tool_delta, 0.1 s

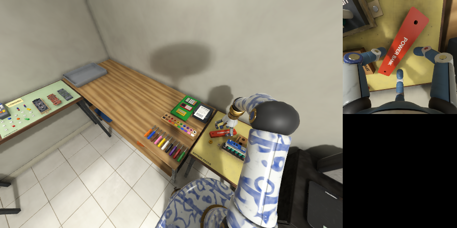R 364 681 418, 0 100 0, -13 1 99, 67, tips 0 -41 143, 36 21 144, -36 21 143. Base. Camera 1505, 0 77 63, 100 0 0

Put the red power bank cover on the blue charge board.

R500500502499499500499t500501499i501500500m501500500 B500500500
